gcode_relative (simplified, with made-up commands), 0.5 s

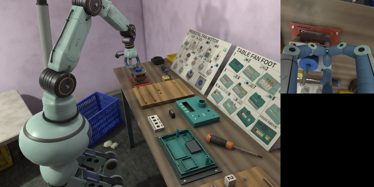R 376 314 82, 0 0 -100, 37 93 0, 4, tips 0 -12 133, 10 5 133, -7 4 133. Base. Camera 107 -934 633, 20 84 -50, 95 -29 -9

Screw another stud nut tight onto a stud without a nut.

G91 G1 X0.0 Y0.0 Z0.0 A-0.1 B0.0 C-13.2 S0.0
M100 (thumb) 0.0 1.0 -1.8
M100 (index) -2.5 -1.0 -1.9
M100 (middle) 2.5 -0.8 -2.5
